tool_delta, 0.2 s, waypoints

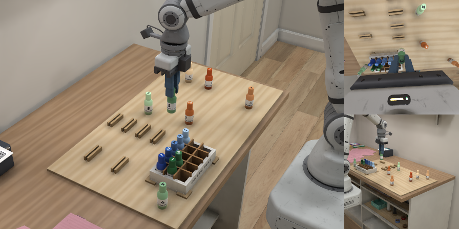R 21 714 1126, 0 100 1, 51 0 86, 16. Camera 894, 2 58 82, 100 -3 0

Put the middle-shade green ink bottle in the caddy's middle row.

R428438500501500499484
